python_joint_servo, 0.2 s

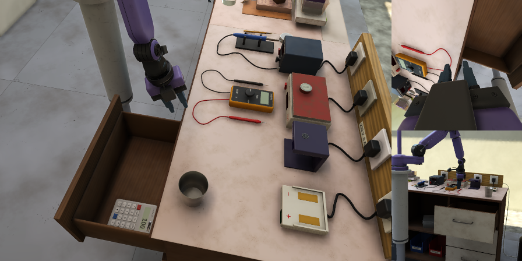R joints 13 -38 49 112 56 21 -26, 441 187 842, -3 32 -95, -3 -95 -32, 30. Camera 973 82 1452, -57 18 -80, 24 97 4
arm.servo_j([0.219, -0.657, 0.851, 1.960, 0.976, 0.370, -0.458])
arm.gripper.move(0.030)

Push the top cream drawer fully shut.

arm.servo_j([0.351, -0.682, 0.873, 2.002, 1.083, 0.372, -0.603])
